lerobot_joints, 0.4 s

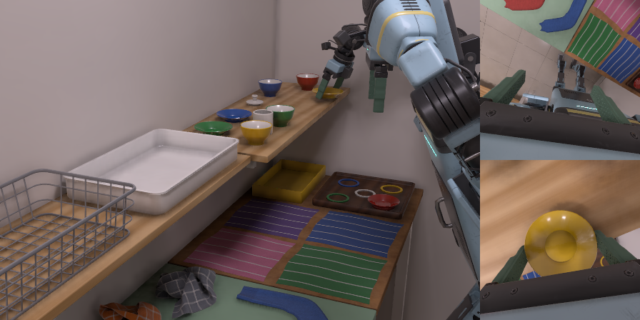R joints 42 123 -13 105 -70 73 36, 397 -566 386, 34 -16 -93, -48 -88 -2, 106. L joints 163 40 -85 101 -41 115 -106, 314 189 542, 0 0 -100, 0 -100 0, 110. Torso joints 447. Base. Camera 451 1475 842, 11 -94 -33, -99 -12 0
{"right_j1.pos": 41.9, "right_j2.pos": 122.6, "right_j3.pos": -13.0, "right_j4.pos": 104.6, "right_j5.pos": -69.7, "right_j6.pos": 72.7, "right_j7.pos": 35.9, "right_grip.pos": 97, "left_j1.pos": 162.8, "left_j2.pos": 39.7, "left_j3.pos": -85.5, "left_j4.pos": 100.5, "left_j5.pos": -40.5, "left_j6.pos": 115.2, "left_j7.pos": -105.7, "left_grip.pos": 100, "t1.pos": 447.0, "forward.pos": 0.0, "left.pos": 0.0, "turn_left.pos": 0.0}

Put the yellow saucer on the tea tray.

{"right_j1.pos": 56.6, "right_j2.pos": 126.7, "right_j3.pos": -24.7, "right_j4.pos": 111.5, "right_j5.pos": -68.6, "right_j6.pos": 74.1, "right_j7.pos": 35.6, "right_grip.pos": 93, "left_j1.pos": 162.8, "left_j2.pos": 39.7, "left_j3.pos": -85.5, "left_j4.pos": 100.5, "left_j5.pos": -40.6, "left_j6.pos": 115.2, "left_j7.pos": -105.7, "left_grip.pos": 100, "t1.pos": 447.0, "forward.pos": 0.0, "left.pos": 0.0, "turn_left.pos": 0.0}
